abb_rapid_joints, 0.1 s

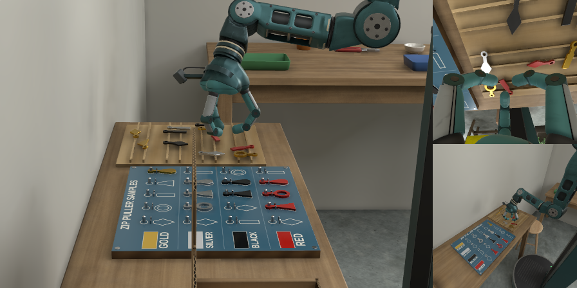R joints 10 -4 102 36 -80 117, 386 13 849, -2 1 -100, -60 -80 0, 29, tips 0 -23 137, 20 11 137, -20 11 136. Torso joints 787. Base. Camera 461 1393 1302, -4 -94 -33, -100 4 2
MoveAbsJ [9.7,-4.4,102.3,36.0,-80.3,117.1], vmax, fine, tool0;
g_MoveTo 29.1;
Set_thumb [0.0,-22.9,136.8];
Set_index [19.6,11.3,136.9];
Set_middle [-19.9,11.5,136.4];
Set_torso [786.7];
Set_base [0.0,0.0,0.0];

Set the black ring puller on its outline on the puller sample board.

MoveAbsJ [20.1,-1.3,98.8,37.3,-84.0,109.9], vmax, fine, tool0;
g_MoveTo 28.9;
Set_index [20.2,11.8,136.8];
Set_middle [-19.5,11.9,136.5];
Set_base [-0.1,0.0,0.0];
